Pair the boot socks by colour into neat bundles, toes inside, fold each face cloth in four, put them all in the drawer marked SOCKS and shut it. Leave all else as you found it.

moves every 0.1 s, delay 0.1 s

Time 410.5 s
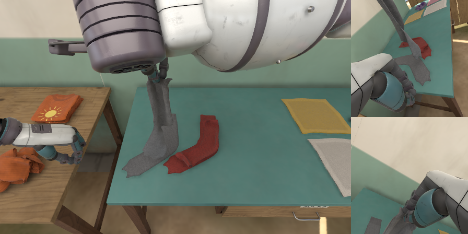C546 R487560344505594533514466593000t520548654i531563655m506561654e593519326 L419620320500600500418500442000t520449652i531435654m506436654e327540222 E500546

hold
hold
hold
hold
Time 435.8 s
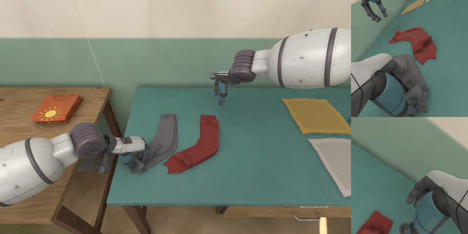C546 R551630407500600500500500600050t521523653i530593655m505593654e629528307 L460661341501600500421501439022t522463653i530420654m506423654e349599256 E500546

L502503501t500495500i500504500m500504500
L501503501t500495500i500504500m500504500
L501503501t500495499i500504500m500504500
L501504501t500494499i500504500m500504500
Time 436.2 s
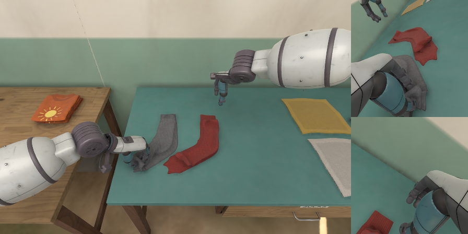C546 R551630407500600500500500600050t521523653i530593655m505593654e629528307 L461661342501600500421501439011t522458654i530426654m506428654e350600257 E500546

L501503501t500495500i500505500m500504500
L501503501i500504500m500504500
Lt500495500i500505500m500505500
Lt500493499i500506500m500505500
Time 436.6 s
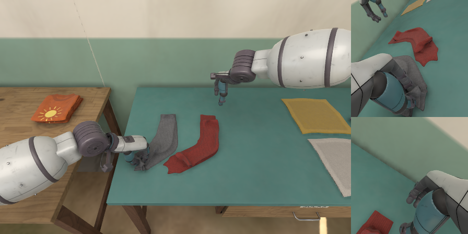C546 R551630407500600500500500600050t521523653i530593655m505593654e629528307 L462661342501600500421501439004t521455654i530430655m506432655e351600258 E500546

Lt500498499i500506500m500505500
Li500502499m500506499
Lt501490498i500506498m500503499
L499503499t501482495i499509496m500504497
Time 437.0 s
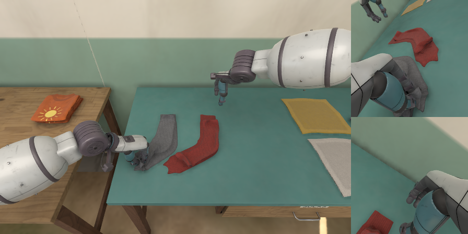C546 R551630407500600500500500600050t521523653i530593655m505593654e629528307 L462661342501600500421501439002t521457654i530432655m506436655e351600258 E500546

L499503499t502476492i499514494m500505496
Lt502476491i499515494m500507496
hold
Lm501507497
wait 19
L500499500500499500500
L501495501
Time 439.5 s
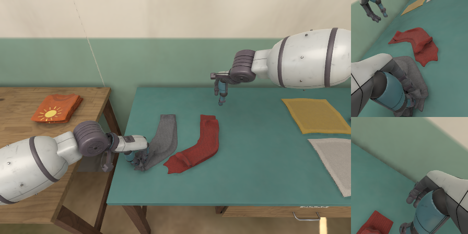C546 R551630407500600500500500600050t521523653i530593655m505593654e629528307 L462661342501600500421501438000t521454654i530433655m506435655e351600258 E500546

L503488502500498500500
L504482503500498501500
L505481504500498501500
L506483505499497500500
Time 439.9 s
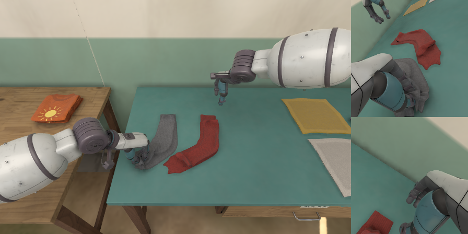C546 R551630407500600500500500600050t521523653i530593655m505593654e629528307 L463655343500600500423500436000t521453654i530433655m506435655e351600260 E500546

L507485506499497500500
R500501500 L507486506500496500500
L507487507500495500500
L508489507500494500500
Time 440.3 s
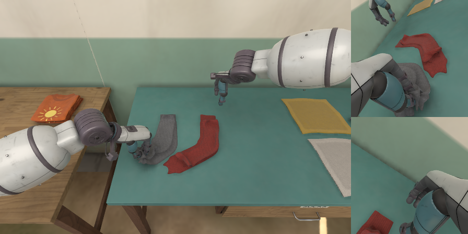C546 R551630407500600500500500600050t521523653i530593655m505593654e629528307 L466648345500600500426500432000t521453654i530433655m506435655e354601263 E500546

L510489508500494500500
L511489508500494500500
L511489510500493501500
L512490510500493501500
